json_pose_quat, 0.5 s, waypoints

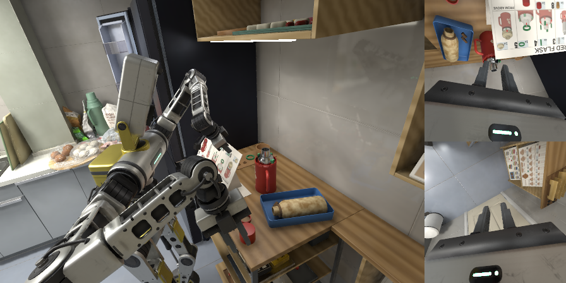R 426 -331 1183, 34 -6 -94, 89 35 30, 25. L 368 159 1164, 37 44 -82, -38 87 30, 28. Base. Camera 454 -671 1630, -16 88 -46, 99 12 -12
{"right": {"position": [0.426, -0.331, 1.183], "rotation": [0.158, 0.566, 0.806, 0.073], "gripper": 0.025}, "left": {"position": [0.368, 0.159, 1.164], "rotation": [0.227, -0.156, 0.941, 0.198], "gripper": 0.028}, "base": [0.000, 0.000, 0.000]}

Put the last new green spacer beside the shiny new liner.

{"left": {"position": [0.393, 0.275, 1.154], "rotation": [0.178, -0.454, 0.866, 0.115]}}
